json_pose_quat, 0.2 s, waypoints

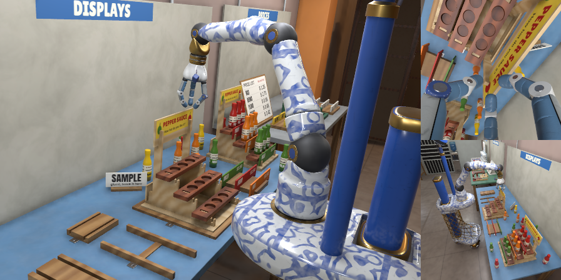R 557 -216 378, 10 0 -100, 100 1 10, 25, tips 0 -21 146, 18 10 146, -18 10 147. Base. Camera -145 1007 715, 42 -85 -32, -88 -47 9
{"arm": {"position": [0.557, -0.216, 0.378], "rotation": [0.036, 0.703, 0.709, 0.033], "gripper": 0.025, "thumb": [0.000, -0.021, 0.146], "index": [0.018, 0.010, 0.146], "middle": [-0.018, 0.010, 0.147]}, "base": [0.000, 0.000, 0.000]}

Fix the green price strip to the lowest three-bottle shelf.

{"arm": {"position": [0.523, -0.302, 0.358], "rotation": [0.050, 0.702, 0.708, 0.049], "gripper": 0.027, "index": [0.019, 0.011, 0.146]}}
